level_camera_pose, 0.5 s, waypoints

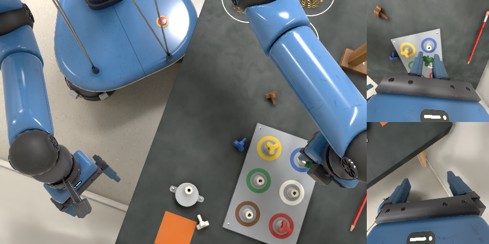R -183 804 -60, 26 89 -36, -68 -9 -72, 94. L 260 720 10, 0 100 -1, 75 -1 -67, 26. Camera 1608, 1 99 12, 100 -1 0
R454701235526589464432491428094 L565680252500600499575499433026

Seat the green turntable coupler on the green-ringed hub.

L559679250500600500600500500024
